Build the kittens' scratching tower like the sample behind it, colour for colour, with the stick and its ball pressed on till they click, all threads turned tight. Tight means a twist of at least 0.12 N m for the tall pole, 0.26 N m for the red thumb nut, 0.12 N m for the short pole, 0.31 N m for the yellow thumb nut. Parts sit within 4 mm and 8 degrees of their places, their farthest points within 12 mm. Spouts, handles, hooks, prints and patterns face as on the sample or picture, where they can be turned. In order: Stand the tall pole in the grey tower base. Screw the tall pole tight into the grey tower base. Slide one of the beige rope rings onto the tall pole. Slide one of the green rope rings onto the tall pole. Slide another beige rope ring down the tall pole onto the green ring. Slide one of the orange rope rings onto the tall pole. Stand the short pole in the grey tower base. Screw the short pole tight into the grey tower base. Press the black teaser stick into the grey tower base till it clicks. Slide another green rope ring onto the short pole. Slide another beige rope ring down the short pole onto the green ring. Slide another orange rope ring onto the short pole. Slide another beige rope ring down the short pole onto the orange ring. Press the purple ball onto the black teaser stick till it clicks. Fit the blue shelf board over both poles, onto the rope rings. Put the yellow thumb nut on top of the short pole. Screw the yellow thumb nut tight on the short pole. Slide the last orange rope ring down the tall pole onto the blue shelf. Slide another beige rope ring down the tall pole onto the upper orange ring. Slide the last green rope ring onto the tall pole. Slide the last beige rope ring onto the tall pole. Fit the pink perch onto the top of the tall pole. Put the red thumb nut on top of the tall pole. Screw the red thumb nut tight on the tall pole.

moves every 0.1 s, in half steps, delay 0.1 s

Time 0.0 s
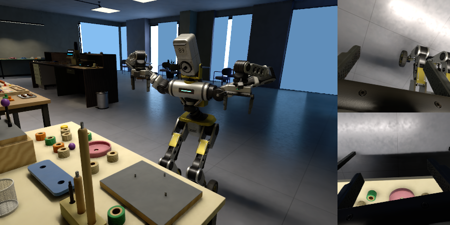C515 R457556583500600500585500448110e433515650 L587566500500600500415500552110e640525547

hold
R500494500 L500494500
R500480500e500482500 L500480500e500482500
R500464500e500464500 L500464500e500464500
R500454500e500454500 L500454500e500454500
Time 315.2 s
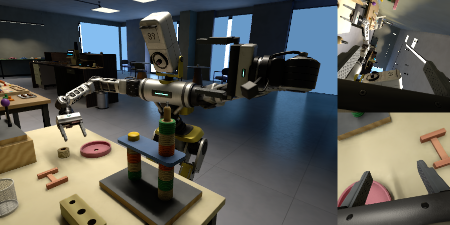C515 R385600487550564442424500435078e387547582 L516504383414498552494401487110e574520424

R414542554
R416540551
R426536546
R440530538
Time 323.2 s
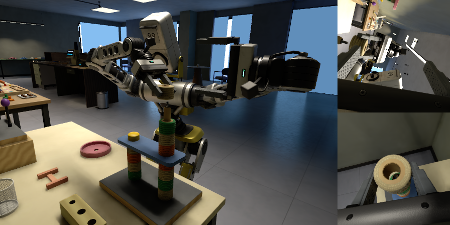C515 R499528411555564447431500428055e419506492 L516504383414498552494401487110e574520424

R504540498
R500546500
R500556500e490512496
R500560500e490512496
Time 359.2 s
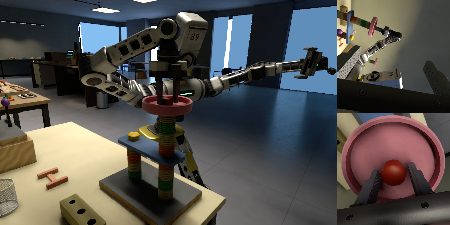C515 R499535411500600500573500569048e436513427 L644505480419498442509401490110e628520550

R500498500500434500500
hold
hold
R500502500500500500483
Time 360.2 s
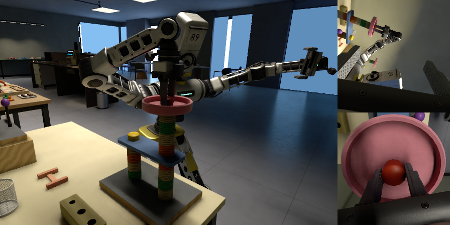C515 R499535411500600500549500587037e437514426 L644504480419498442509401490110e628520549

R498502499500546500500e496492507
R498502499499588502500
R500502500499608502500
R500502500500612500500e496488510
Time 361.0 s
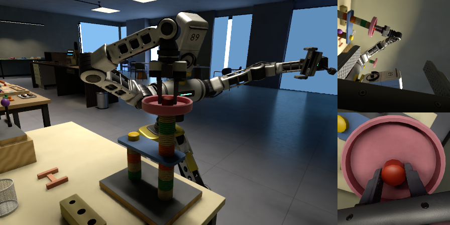C515 R499535411500600500598500480037e436510429 L644504480419498442509401490110e628520549

R500500500499612502500
R500500500499612502500e497484512
R500500500499612502500
R500500500499612502500
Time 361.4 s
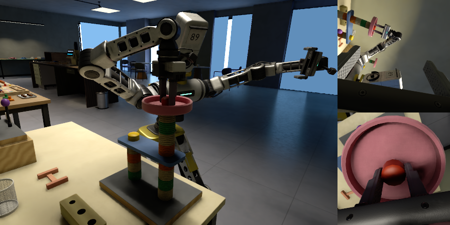C515 R499535411500600500551500414037e435507431 L644504480419498442509401490110e628520550

R500500500500612500500
R501500498500612500500
R501500498499612502500e501502498
R501500498497612501500
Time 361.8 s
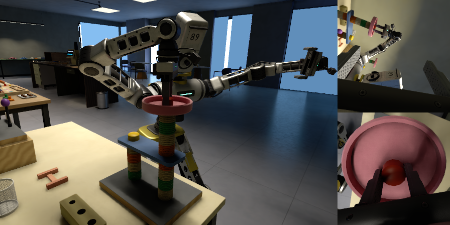C515 R499535412500600500461500408037e434505433 L644504480419498442509401490110e628520550

R501500498500612500500e501504498
R501500498500612500500
R501500498499612502500e502502497
R501500498499612502500
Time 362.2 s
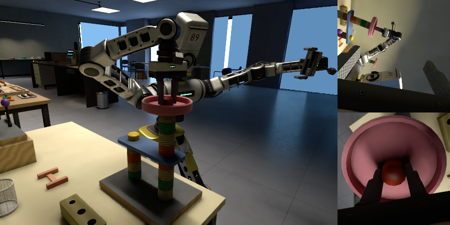C515 R499536412500600500406500466037e435505433 L644504480419498442509401490110e628520549

R499500497500610500500e500500500
R499500497499612502500
R499500497499612502500e501502498
R499500497499612502500
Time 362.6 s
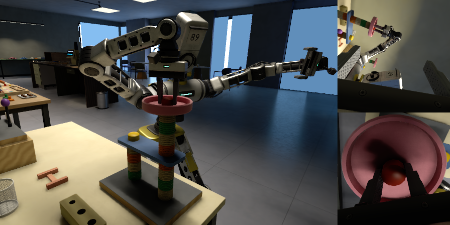C515 R499536412500600500407500537037e435505433 L644504480419498442509401490110e628520550

R499500497499612502500e500498500
R499500497499612502500e499502497
R498498499499612502500
R498498499499604502500
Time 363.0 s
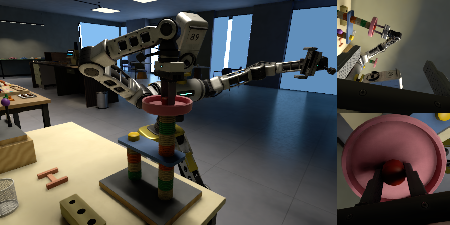C515 R499536412500600500474500597037e435505433 L644504480419498442509401490110e628520550

R498498499499566502500
hold
R498498499500504500500
hold
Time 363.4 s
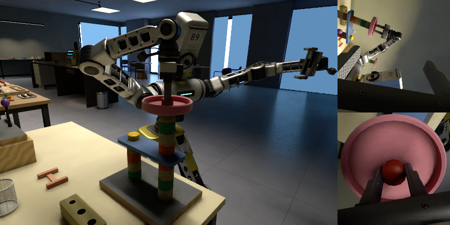C515 R499536412500600500503500600037e434504434 L644504480419498442509401490110e628520550

R498498499500492500511
R498498499500452500500
R500500500500412500500
R500502500499392502500e502512489
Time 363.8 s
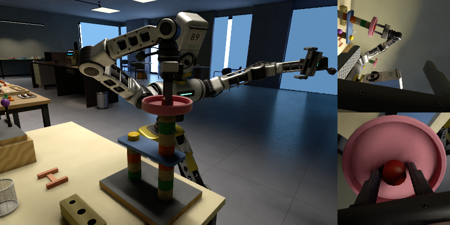C515 R499535411500600500480500598048e434505433 L644504480419498442509401490110e628520550

R500500500500388500500
R500500500500388500500
R500500500500388500500
R500500500502388501500e503510492
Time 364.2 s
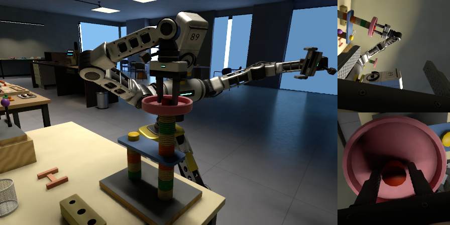C515 R499536411500600500415500552048e435508430 L644504480419498442509401490110e628520550

R500500500502390501500
R500500500500390500500
R500500500500388500500
R500500500500388500500e500500500
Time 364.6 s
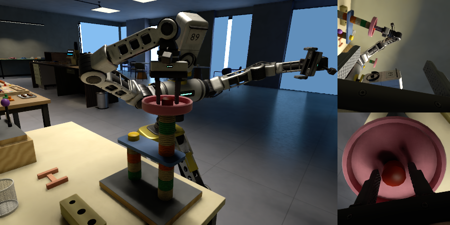C515 R499535411499600500407499463048e436512428 L644504480419498442509401490110e628520550

R500500500500388500500
R500498500500388500500e499500502
R500502500500388500500e498496503
R502500501500388500500
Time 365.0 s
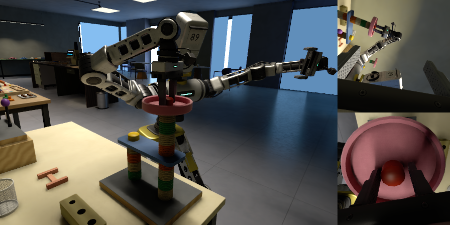C515 R499536411500600500465500406048e436511428 L644504480419498442509401490110e628520550

R499500502500388500500e500500500
R500500500502390501500e499498502
R500498500500390500500e502498501
R500500500500388500500e499498502
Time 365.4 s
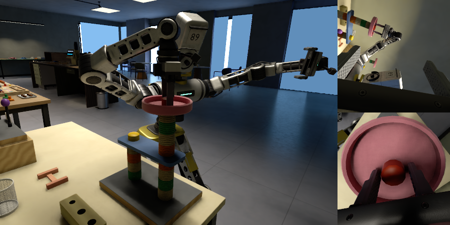C515 R499535411499600500535500406048e436511428 L644504480419498442509401490110e628520550

R500502500502388501500
R500500500502388501500e500500500
R501500498500388500500e498496503
R500498500500388500500
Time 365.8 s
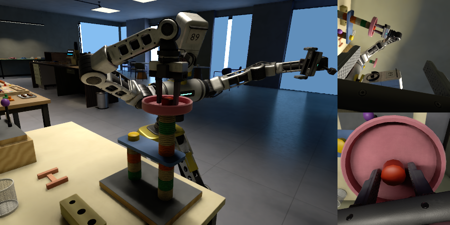C515 R499536411499600500593500463048e436511428 L644504480419498442509401490110e628520550

R500500500500388500500e500500500
R500502500502390501500
R499498502500390500500e501504498
R500500500500388500500
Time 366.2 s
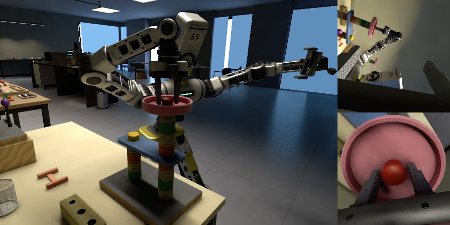C515 R499535412499600500585501552048e436512428 L644504480419498442509401490110e628520550

R500500500500396500500
R500502500502434501500
R500500500500476500500
hold
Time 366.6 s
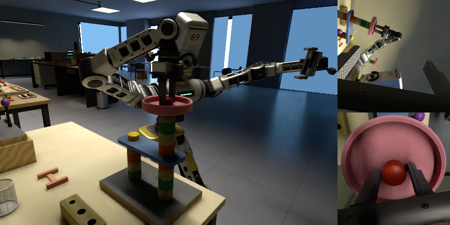C515 R499536412499600500550500587048e437514426 L644504480419498442509401490110e628520549

R500500500500500500483
hold
hold
hold
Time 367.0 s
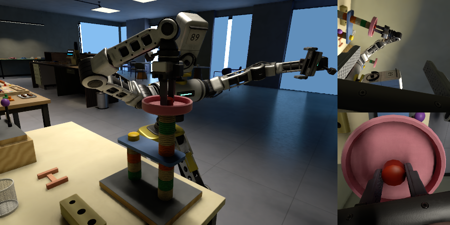C515 R499535412500600500549500587037e437514426 L644504480419498442509401490110e628520549

hold
R501502498500500500492
R501502498500508500500e498494503
R501502498500546500500e497488508
R501502498500588500500
R501502498500608500500
